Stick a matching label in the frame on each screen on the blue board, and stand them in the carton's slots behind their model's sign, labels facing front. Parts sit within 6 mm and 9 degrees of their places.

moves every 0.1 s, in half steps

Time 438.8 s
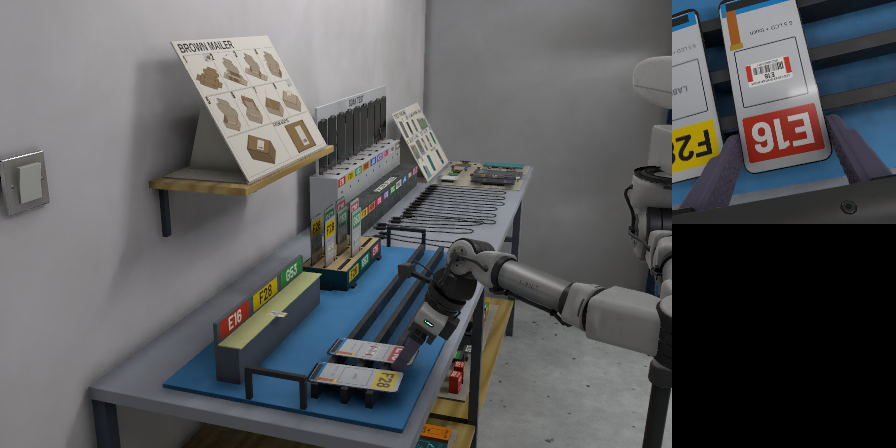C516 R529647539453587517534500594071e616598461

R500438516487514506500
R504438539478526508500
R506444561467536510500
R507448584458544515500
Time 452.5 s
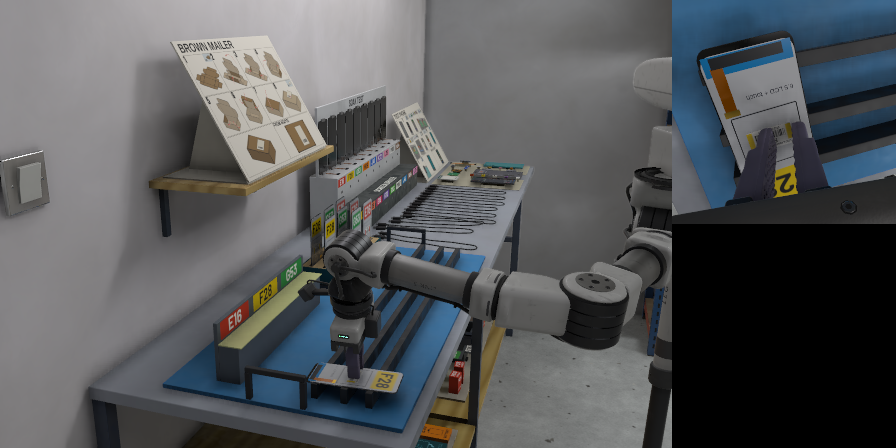C516 R508647524506598521527479594015e588597476

R500508500
R501506504
R502506506
R504506507
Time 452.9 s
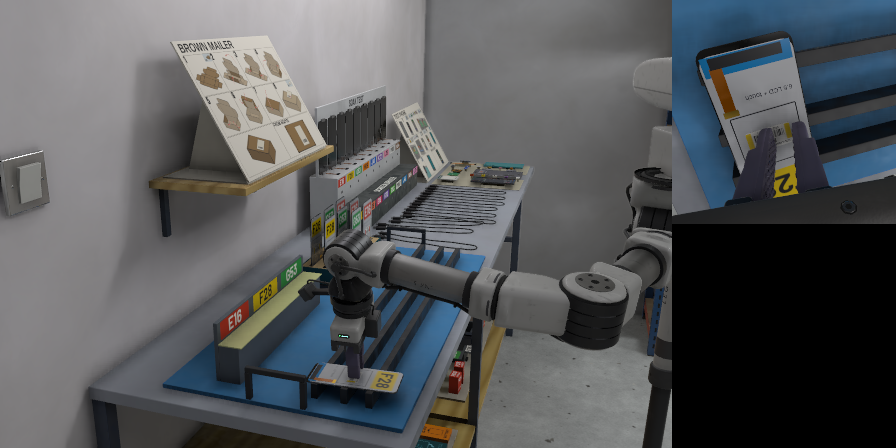C516 R508647524506598520527479594016e588597476

R504504507499500498500
R501498504493500501500
R500494500485500505500
R496494490477500507500
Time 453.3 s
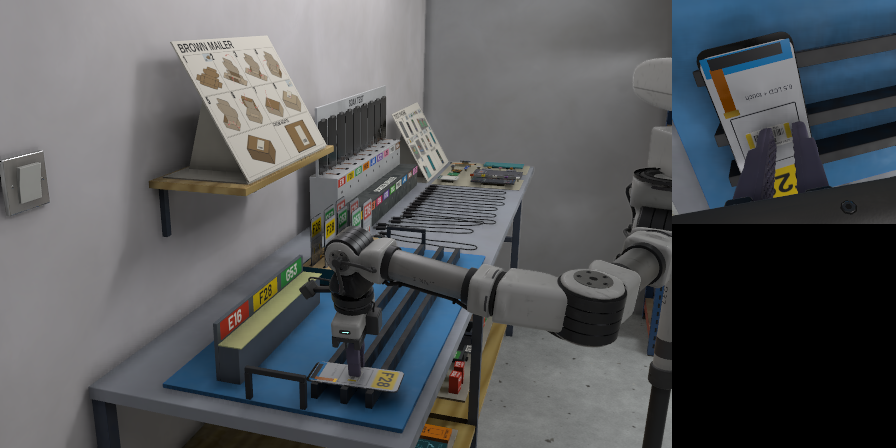C516 R509647525505598517527482594016e587595477

R496500480471500506500e495478504
R496510483477500507500e497490503
R498518491487500503500
hold
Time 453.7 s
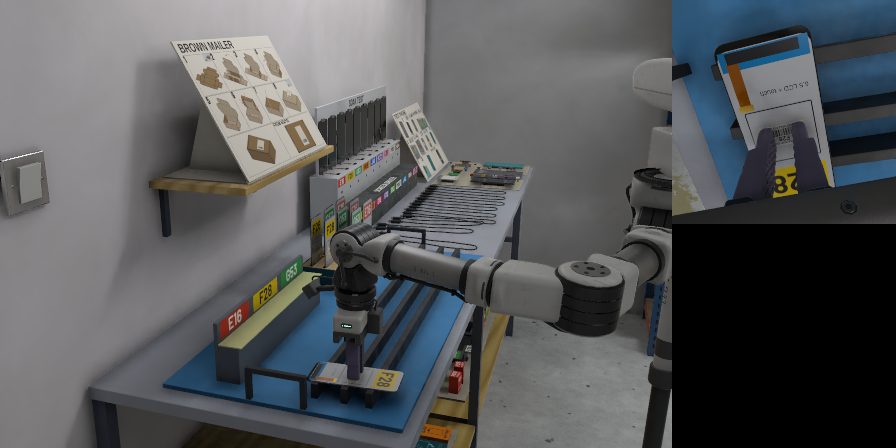C516 R508648522500600501528499596016e586592477

hold
R500498500
R502488499500500500500
R507482496502500506500
